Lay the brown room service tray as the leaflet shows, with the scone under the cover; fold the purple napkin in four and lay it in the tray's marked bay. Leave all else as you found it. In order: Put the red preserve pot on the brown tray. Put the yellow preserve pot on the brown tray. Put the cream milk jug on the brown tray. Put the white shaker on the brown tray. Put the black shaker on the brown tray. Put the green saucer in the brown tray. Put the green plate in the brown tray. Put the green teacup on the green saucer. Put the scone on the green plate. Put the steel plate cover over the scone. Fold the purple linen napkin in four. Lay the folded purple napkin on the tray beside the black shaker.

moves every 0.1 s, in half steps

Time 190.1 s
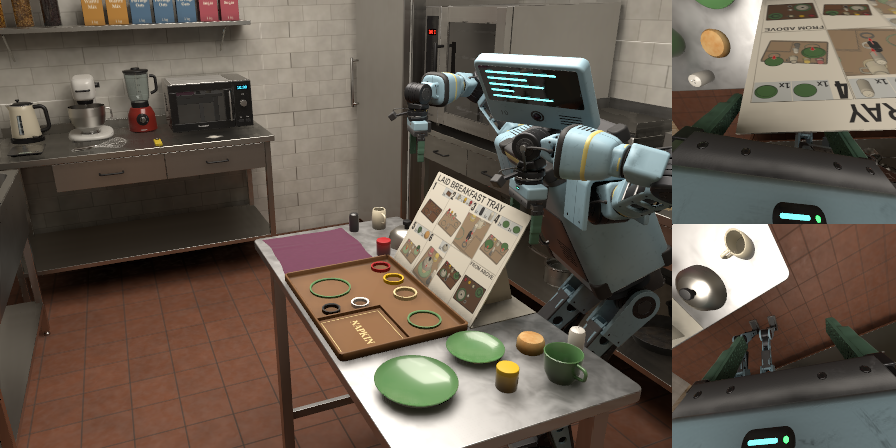C521 R568631740500600500491500600110e630578786 L611635574499600500489500599110e671588527

hold
R500494500 L500494500e504490502
R502478501e506474496 L500480500e512468508
R502460501499500502500e512454493 L502462501499500502500e516444512
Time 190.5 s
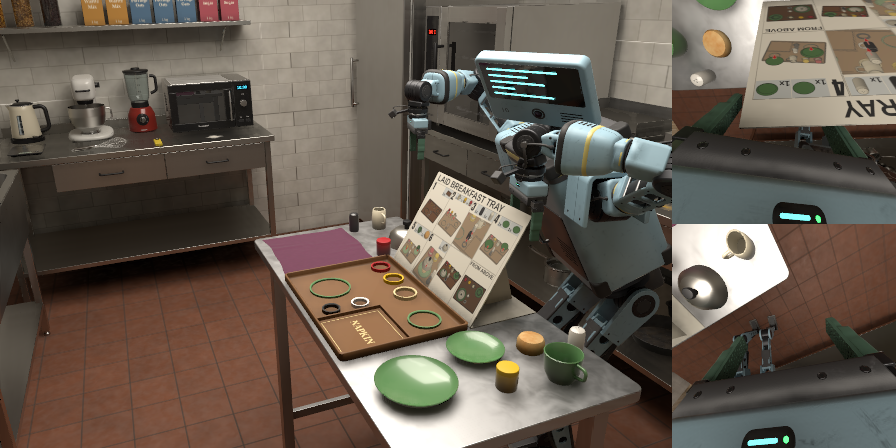C521 R568628740500600500491500600110e630575785 L611632574499600500489500599110e672585528

R503446499e513444491 L503448499e517432515
R503444499501500503500e511444492 L502444501499500502500e517432515
R500454500e508448493 L502454501e513440510
R499456502e506448492 L500456500e511440510
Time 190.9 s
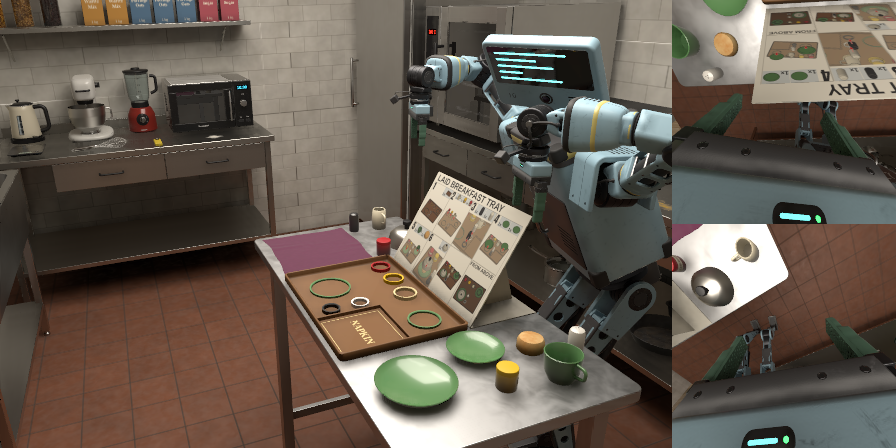C521 R569616740498600500491499600110e633563784 L611621574498600499490500599110e676571531

R500460500e506448492 L498460499e510440511
R500464500e503452493 L500464500e508440511
R498474499e500454491 L500472500e505442509
R496488500499500497500e495462491 L496486498501500498500e498450508
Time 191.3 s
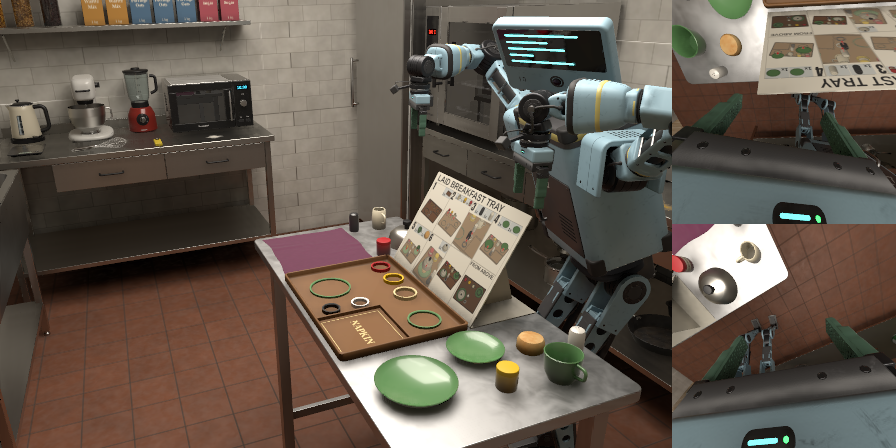C521 R569609740498600500491500600110e634553782 L611613574498600499490500599110e677558533

R496506500 L496502498502500496500e493474506
L497506501
hold
hold
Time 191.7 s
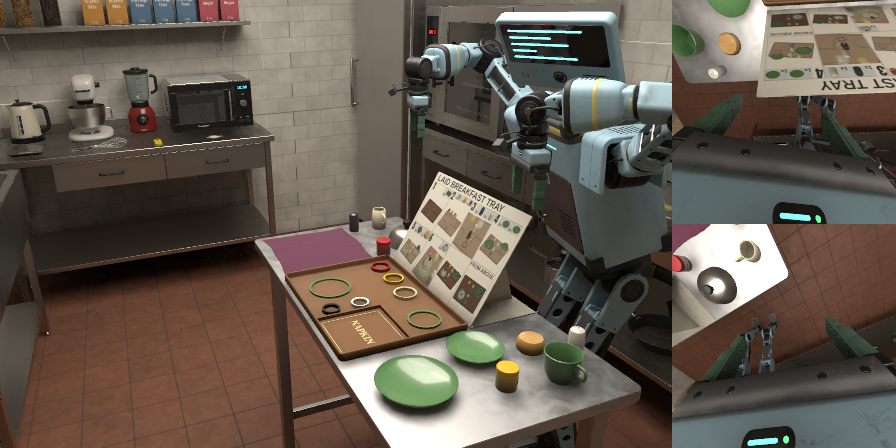C521 R568610740500600500491500600110e633551781 L611614574500600500490500599110e676554534

R503496499500500500500
R500498500501500503500 L500496500498500504500
R496496500500500509500 L496490498498500508500
R496490500499500515500 L496482500499500515500
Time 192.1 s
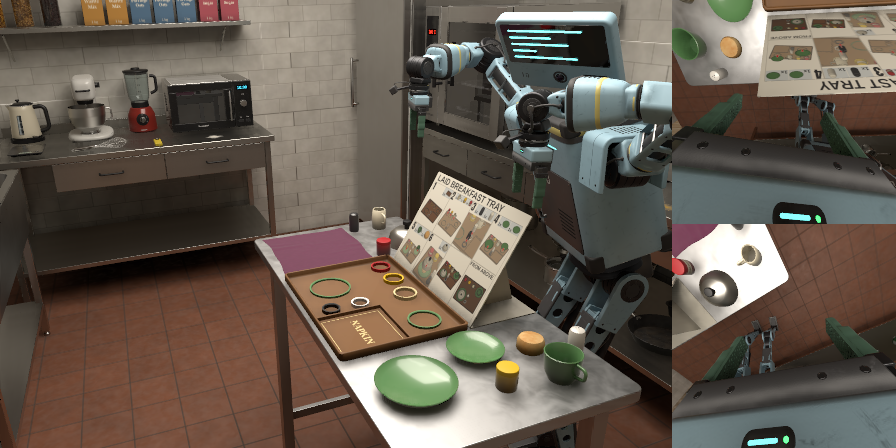C521 R567610740496600500491499600110e634551782 L610613574495600499490500599110e677555534

R496486500499500521500 L496474500498500523500
R496488500498500523500 L496472500497500525500
R497490501498500519500 L496478500498500519500
R497494501498500513500 L496486500499500511500
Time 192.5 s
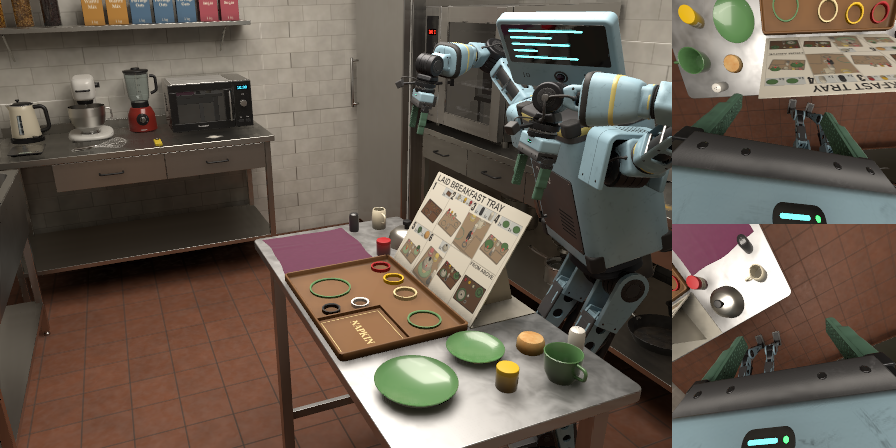C521 R567607740481598499491500600110e639551785 L609608574480598498489500599110e683557532

R498498499499500506500
R498498499 L498498499499500502500
hold
hold
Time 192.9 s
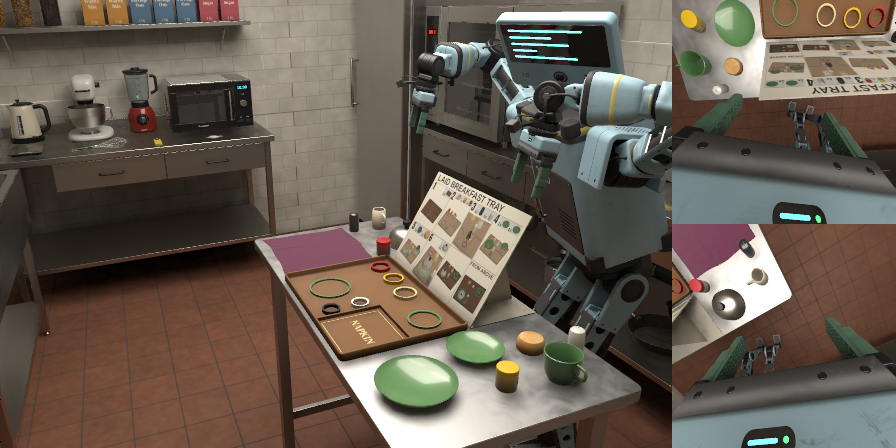C521 R567607740479598498491500600110e640552786 L609607574479598498489500599110e684558532

hold
B502497499
B504494497
B506491494
B507488492
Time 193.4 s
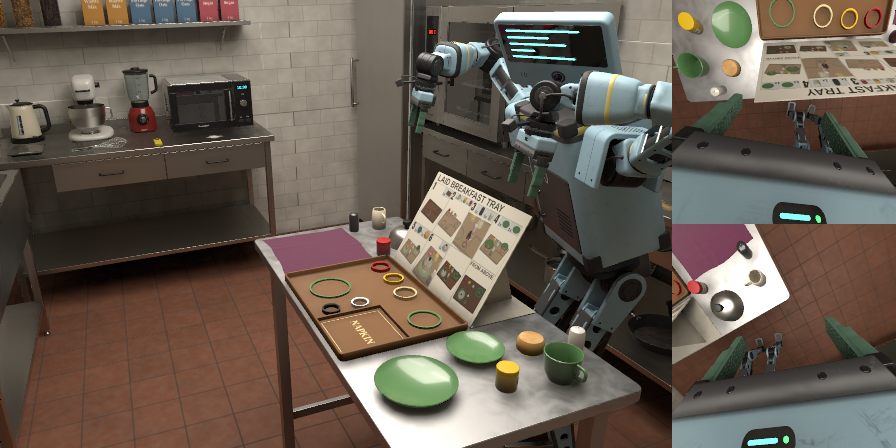C521 R566607743479598499492500600110e639552788 L607607577479598498490500600110e681558534

B509485491
B511482490
B513479488
L499500502 B514476487
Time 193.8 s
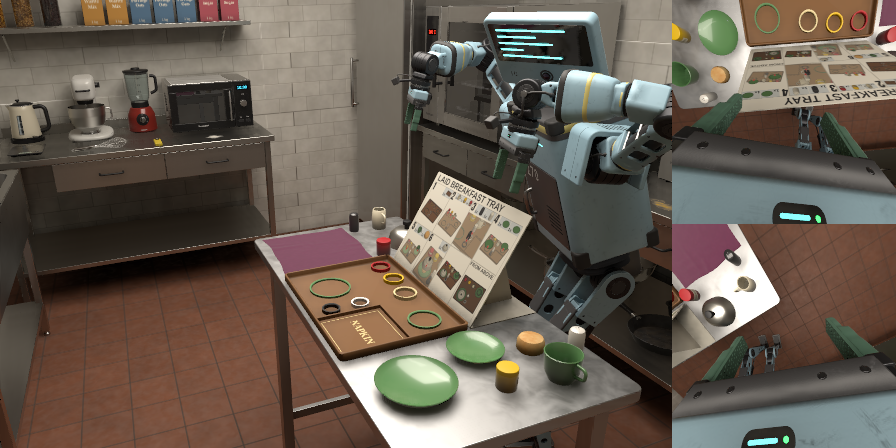C521 R563607754479598499495500600110e638552797 L599607586478598498494500600110e672558541

B516473485
B517471484
B518469482
B520468481
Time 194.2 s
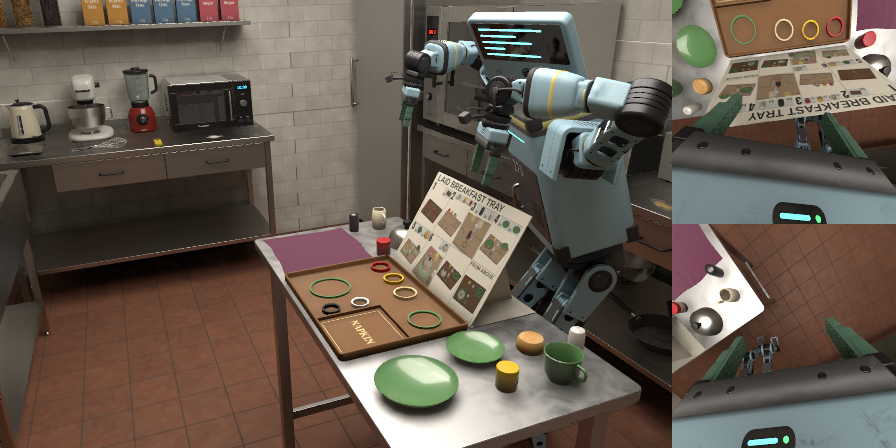C521 R559607771479598500500500600110e636552811 L587607602478598499498500600110e658558554

B521466480
B522464480
B522463479
B523461478
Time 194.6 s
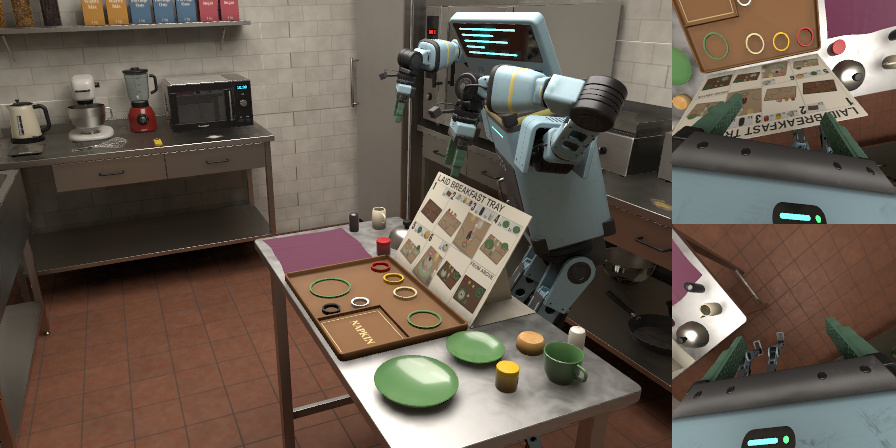C521 R555607793479598502506500600110e634552828 L572607623479598501505500600110e640558570

B523461477
B523460477
B523460477
B524460478
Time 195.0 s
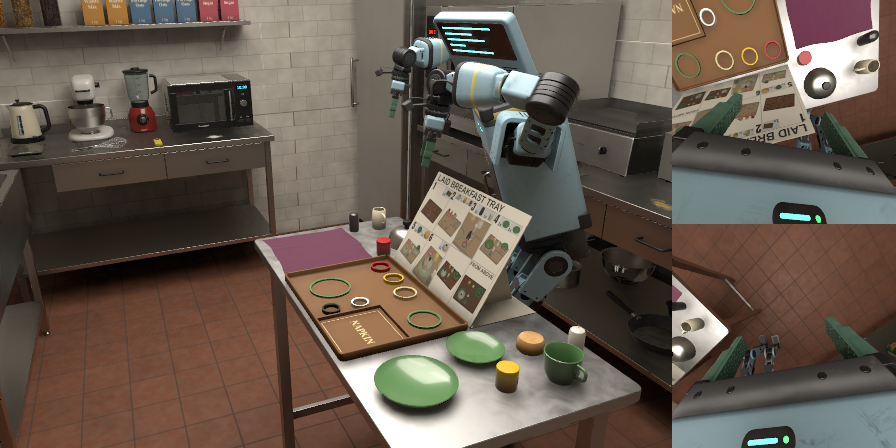C521 R553607818479598503513500599110e634552847 L558607647479598502511500599110e622558590

B524461478
B523461478
B523461478
B522463478
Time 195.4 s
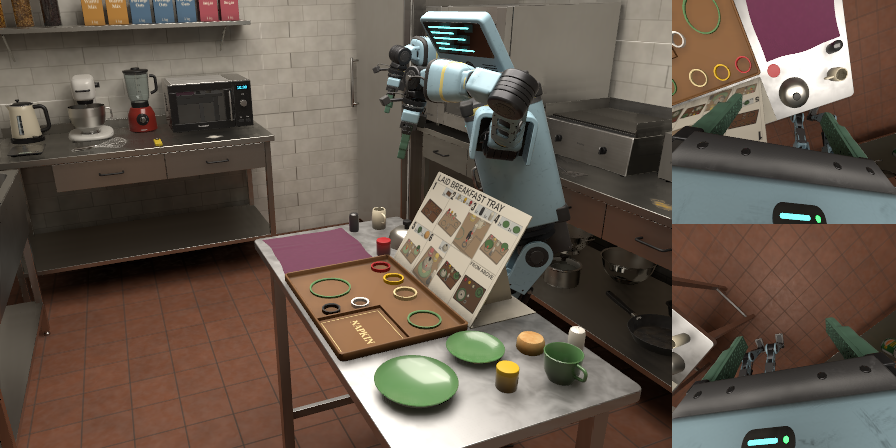C521 R551607843480598504520500598110e635552866 L545607672479598504518500598110e606558610

B521464479
B520466480
B520468482
B519470483
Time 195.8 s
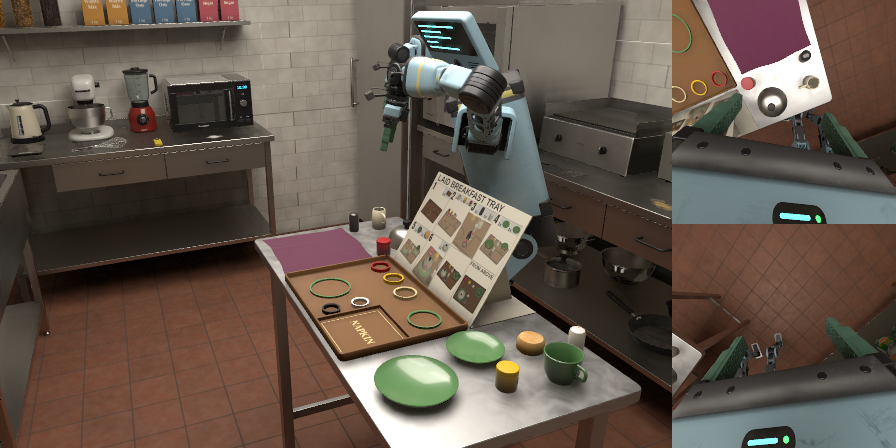C521 R552607865480598505526500597110e637552883 L536607694479598505524500597110e592558629

B517471484
B515474485
B514477486
B512480488
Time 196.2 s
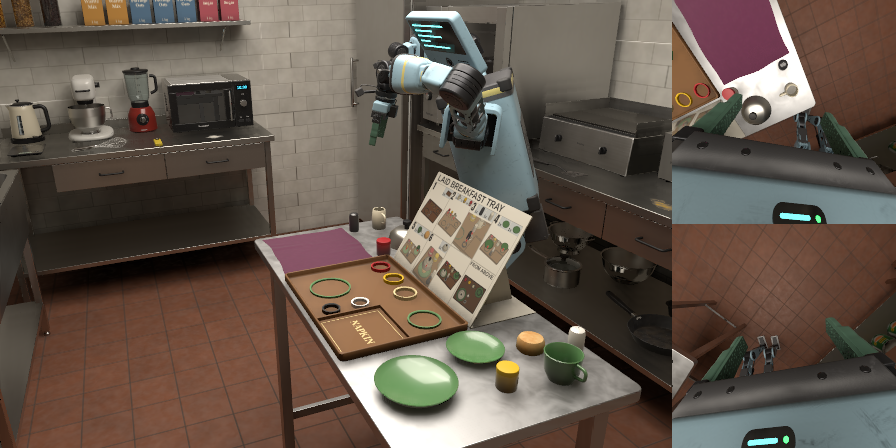C521 R554607881480598506530500595110e639552895 L530607712479598506528500596110e583558644

B511482490
B509485492
B507489493
B505492495
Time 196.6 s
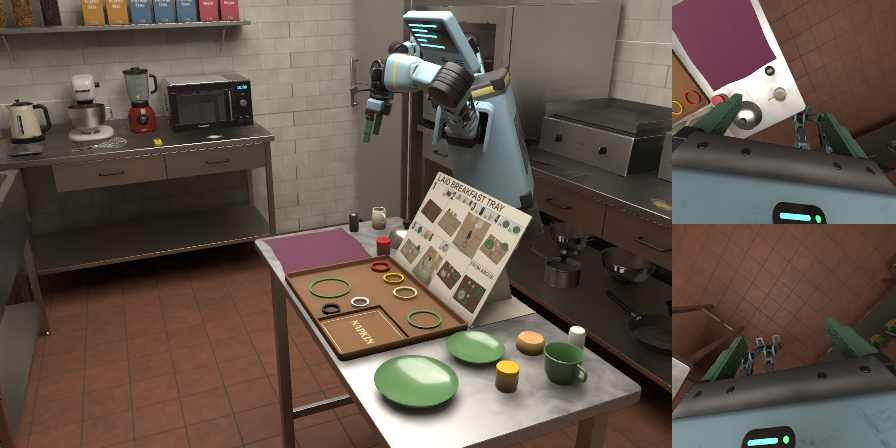C521 R555607891480598507532500595110e641552903 L526607722479598506531500595110e577558653

B503495497
hold
B502499502
B505497505
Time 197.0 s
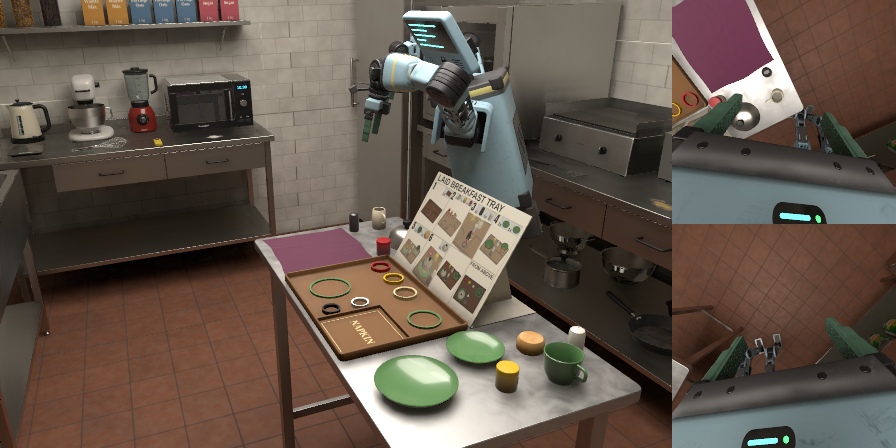C521 R555607892480598507533500594110e641552904 L526607724479598506531500595110e576558654

B509495508
B513493512
B517491516
B520489519
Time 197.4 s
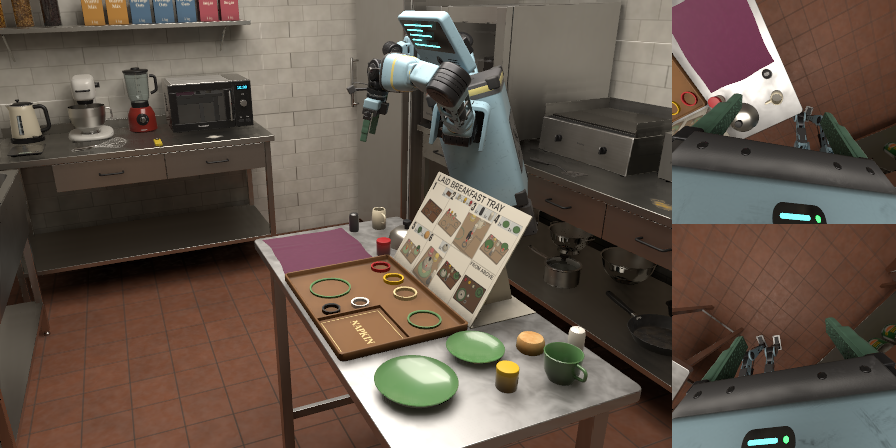C521 R547607894480598506530500596110e632552909 L524607724479598506528500596110e577558657

B523487522
B527485525
B530484528
B533483531
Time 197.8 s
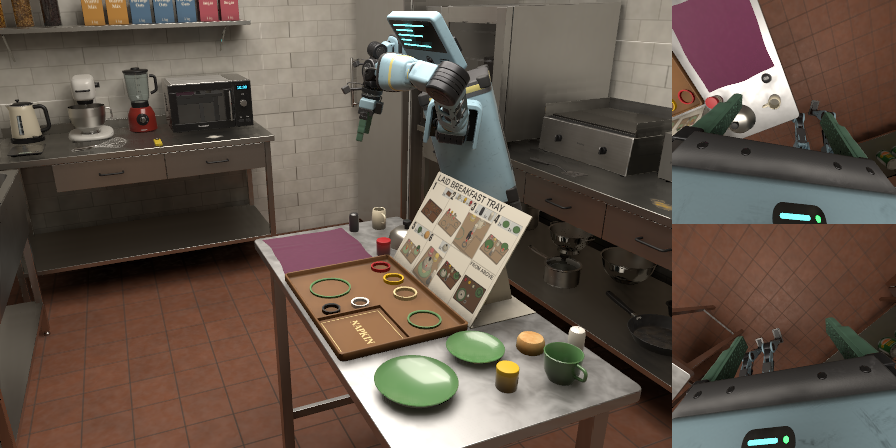C521 R530607897480598505522500597110e613552918 L519607726479598504521500598110e577558663

B537481534
B540479538
B543478540
B545477543
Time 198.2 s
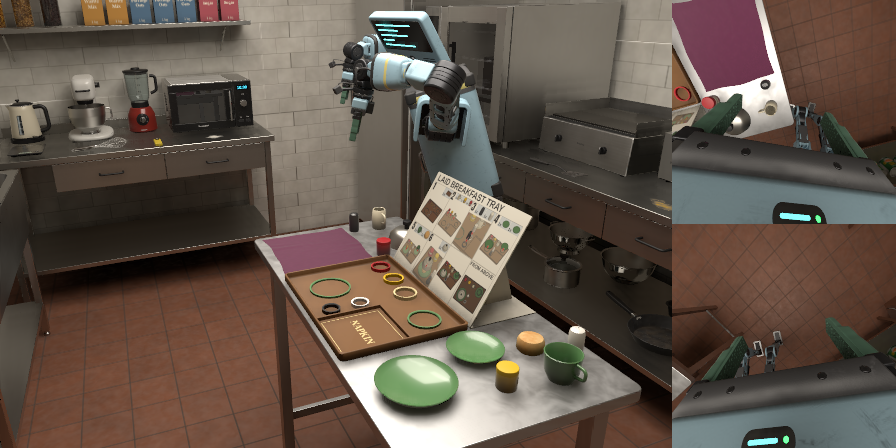C521 R503607899479598503511500599110e584552929 L512607728478598502510500600110e576558671

B548475545
B551474548
B554473550
B556472552
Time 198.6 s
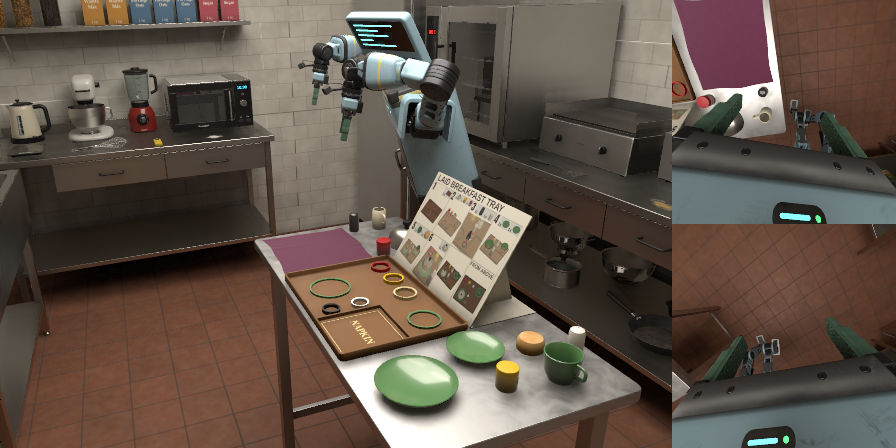C521 R469607896479598500497500600110e545552938 L502607728478598499495500600110e574558681

B558471554
B560470556
B561470557
B563469559
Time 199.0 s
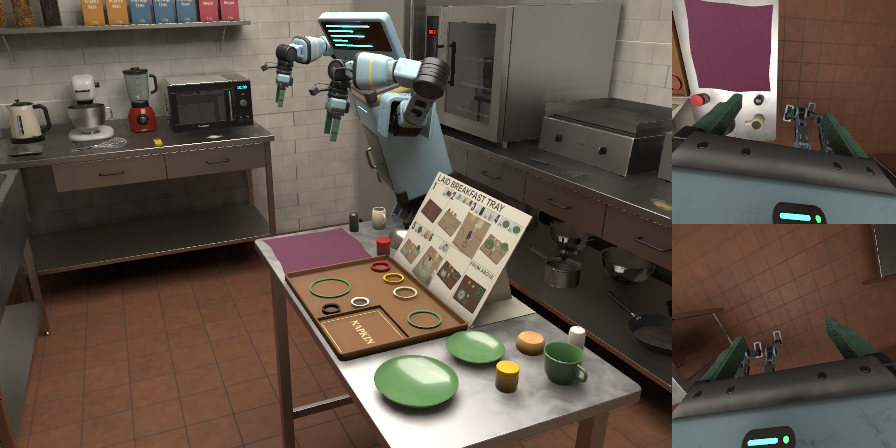C521 R430607888480598496480500598110e498552941 L491607727479598495479500598110e570558693

B564468560
B566467561
B567467562
B567467562
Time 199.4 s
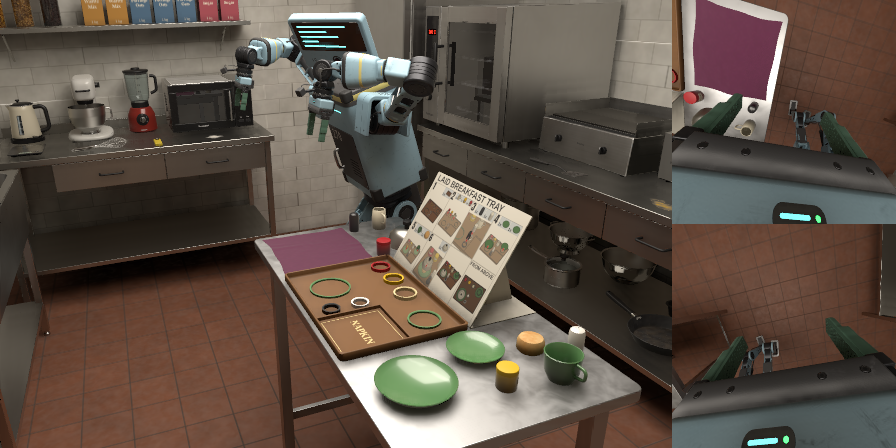C521 R390607871481598492463500593110e447552936 L479607724480598491461500592110e563558705

B568467563
B568467563
B568467563
B568467563
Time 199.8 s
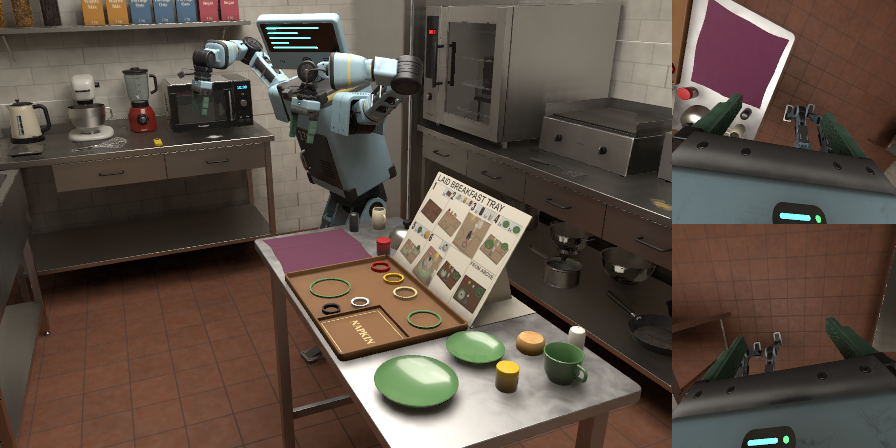C521 R352607845482598489446500584110e395552920 L467607719482598488444500583110e553558716

B568467563
B568467563
B567467562
B566468561
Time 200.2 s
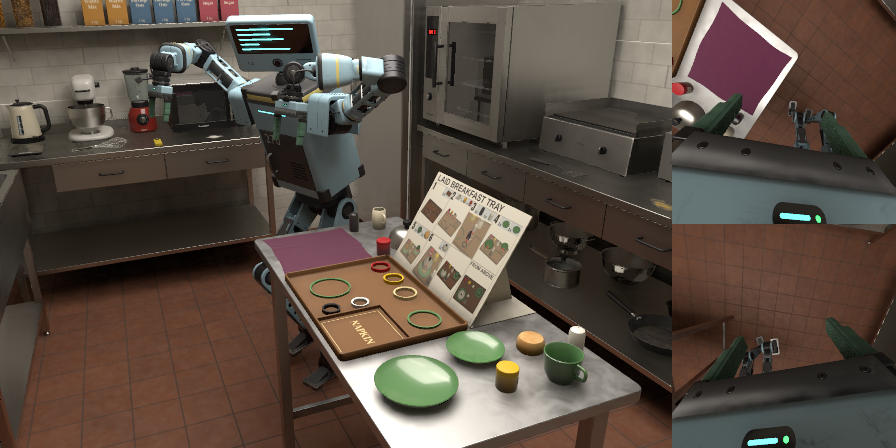C521 R320607814485598486431500572110e348552895 L457607711485598485430500571110e542558725

B564468560
B563469559
B562469558
B560470556
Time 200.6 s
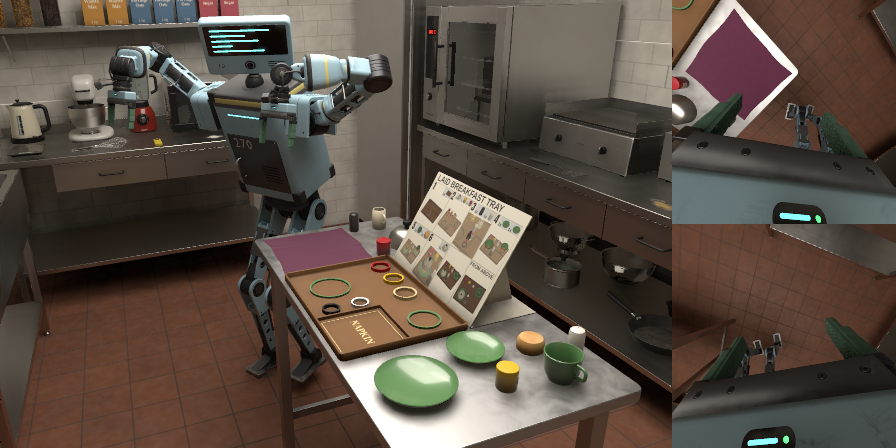C521 R296607779488598483419500559110e309552864 L449607702488598482418500557110e530558731

B558471554
B556472552
B554473550
B551474548
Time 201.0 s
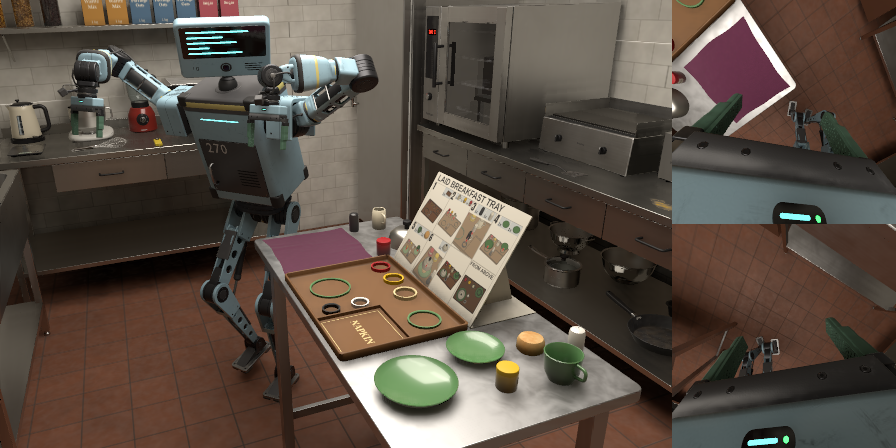C521 R280607744490598482411500545110e279552831 L443607693491598480410500544110e519558734

B548475546
B546477543
B543478540
B540479537
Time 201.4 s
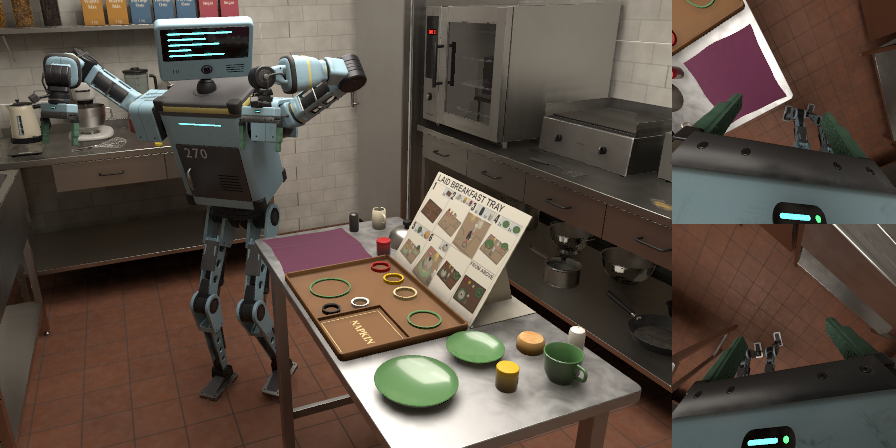C521 R271607714493598481406500533110e259552800 L439607685493598479405500531110e509558736

B537481535
B533483532
B530484529
B527485525
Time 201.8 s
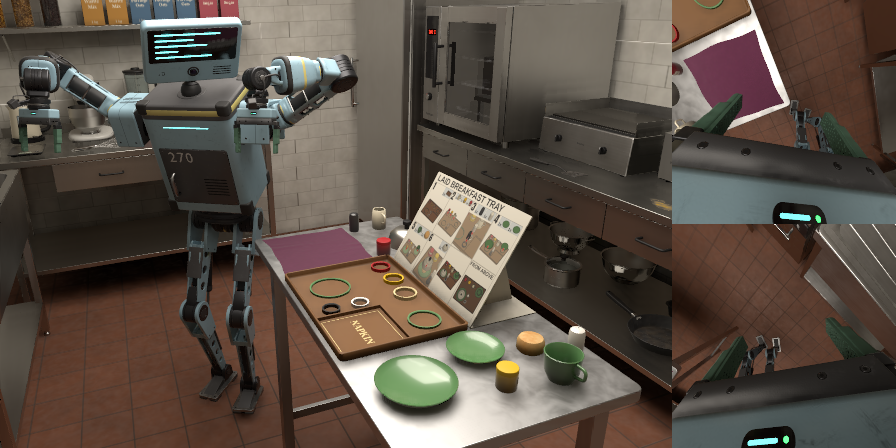C521 R267607691495598480403500523110e247552775 L438607679495598479402500522110e502558736

B524487522
B520489519
B516491516
B512493512
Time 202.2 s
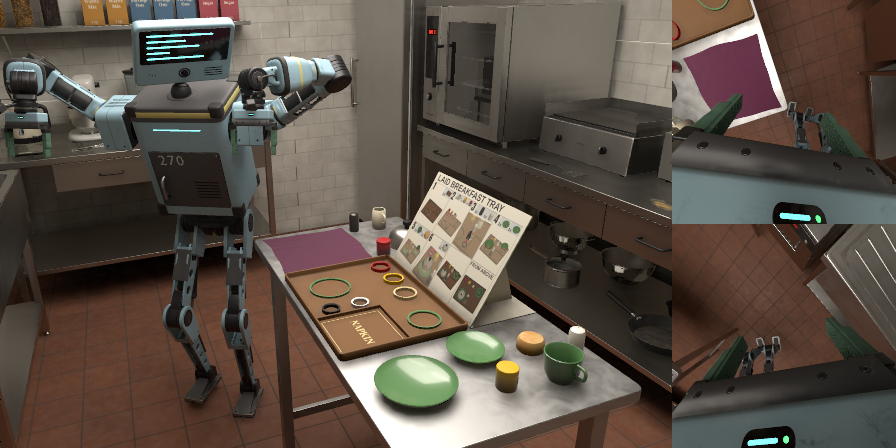C521 R265607677496598480402500518110e240552760 L437607675497598479401500516110e497558736

B509495509
B506497505
B503499503
B505498505
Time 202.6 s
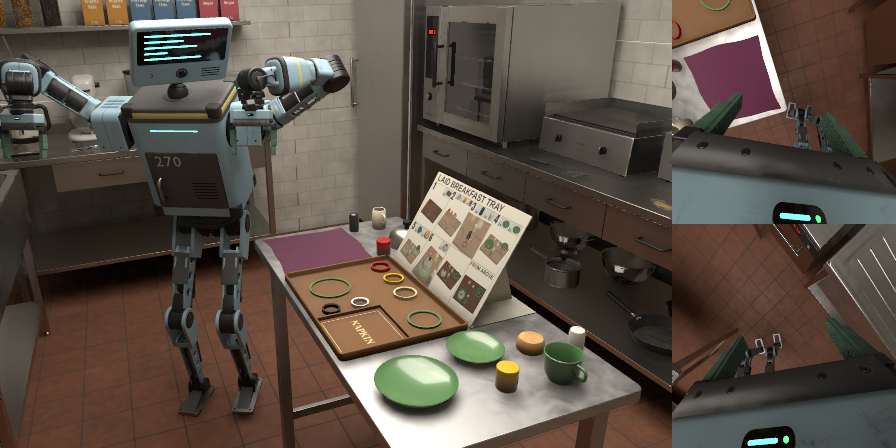C521 R265607673497598480401500516110e239552755 L436607673497598479401500514110e496558736

B511495512
B519492521
B527489530
B535486537
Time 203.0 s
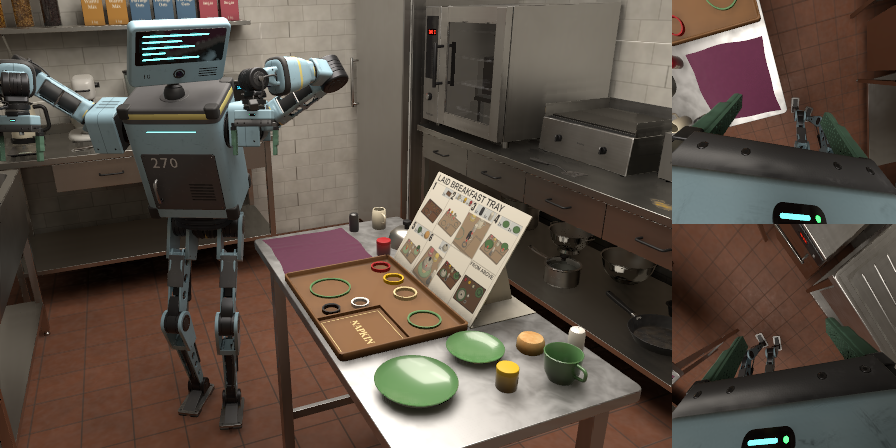C521 R267607661498598479400500510110e235552741 L438607671498598478400500508110e494558737

B542484544
B548482551
B553481557
B558479561
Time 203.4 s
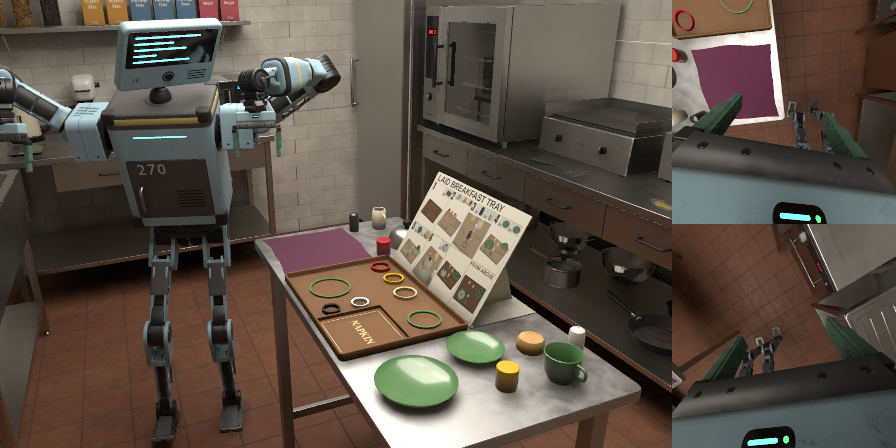C521 R274607628501598479400500495110e231552702 L441607664502598478400500493110e487558737

B561478565
B563477568
B566477571
B567477571
